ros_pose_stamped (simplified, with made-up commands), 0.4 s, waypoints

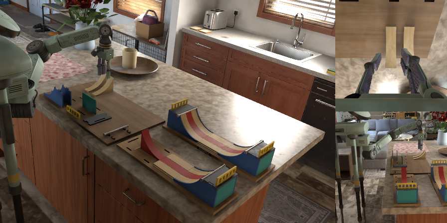R 728 60 130, 0 0 -100, 0 100 0, 50. Base. Camera -341 -1360 837, 67 58 -46, 69 -71 10
pose: {position: {x: 0.7279, y: 0.0598, z: 0.1296}, orientation: {x: 0.000, y: 1.000, z: 0.000, w: 0.001}}
gripper: {position: 0.0504}
base: {forward: 0.0000, left: 0.0000, turn_left: 0.000}

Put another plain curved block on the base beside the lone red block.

pose: {position: {x: 0.7269, y: 0.0592, z: 0.0449}, orientation: {x: -0.001, y: 1.000, z: 0.001, w: 0.002}}
base: {forward: 0.0000, left: -0.0002, turn_left: 0.000}
